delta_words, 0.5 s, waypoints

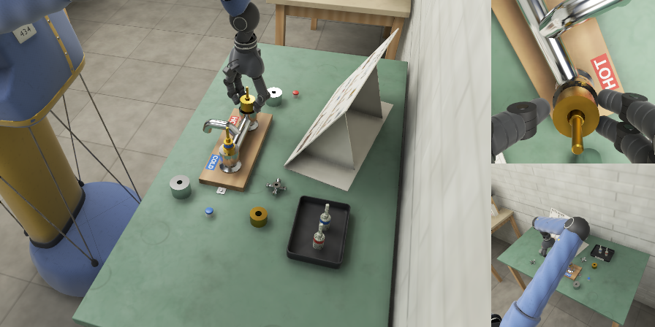R -19 779 1005, 1 100 0, -71 0 71, 47, tips 0 -35 177, 15 34 178, -15 34 178. Base. Camera 894, -3 72 69, 100 3 0

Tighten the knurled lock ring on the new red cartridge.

R right 1 away 3 ccw 57 open 1t500500499i500500500m500500500 B500501500
